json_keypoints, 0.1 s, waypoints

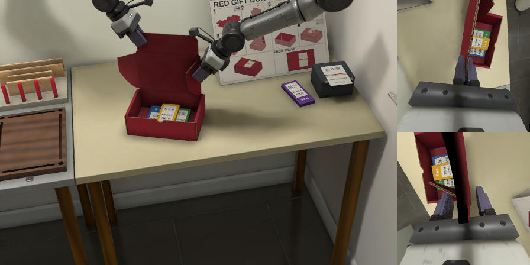R 175 -84 174, 2 62 -79, 100 -3 0, 48. L 197 108 267, -2 -53 -85, -100 4 0, 2. Base. Camera -1354 -324 1216, 76 13 -64, 14 -99 -3
{"right": {"points": [172.7, -157.5, 268.5, 140.7, -82.6, 174.0, 208.9, -84.7, 173.8]}, "left": {"points": [199.2, 171.3, 369.3, 185.5, 108.5, 267.3, 207.9, 107.6, 267.3]}, "base": [0.0, 0.0, 0.000]}

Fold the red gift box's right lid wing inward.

{"right": {"points": [173.4, -156.3, 268.4, 161.4, -82.0, 173.9, 189.6, -83.0, 173.8]}, "left": {"points": [198.7, 170.3, 369.9, 186.5, 107.4, 267.9, 206.6, 106.6, 267.9]}, "base": [-0.1, 0.0, 0.000]}
